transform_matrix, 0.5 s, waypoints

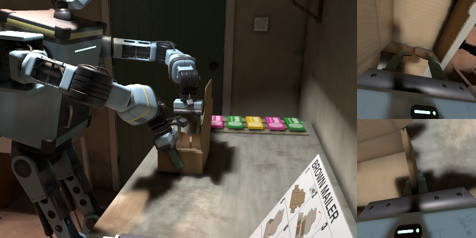R 506 -132 39, 44 -2 -90, 3 -100 4, 9. L 495 101 85, 1 2 -100, -100 -3 -1, 65. Base. Camera 740 -1236 556, -20 93 -30, 98 21 0
right matrix: 0.897 0.029 0.441 0.506 0.042 -0.999 -0.020 -0.132 0.440 0.036 -0.897 0.039; gripper: 0.009
left matrix: 0.027 -1.000 0.006 0.495 -0.999 -0.027 0.018 0.101 -0.018 -0.006 -1.000 0.085; gripper: 0.065
base: 0.000 0.000 0.000

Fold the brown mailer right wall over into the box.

right matrix: 0.898 0.025 0.439 0.509 0.045 -0.998 -0.035 -0.137 0.437 0.051 -0.898 0.018; gripper: 0.007
left matrix: 0.029 -0.999 0.021 0.494 -0.999 -0.029 0.021 0.101 -0.021 -0.022 -1.000 0.069; gripper: 0.066
base: 0.000 0.000 -0.001
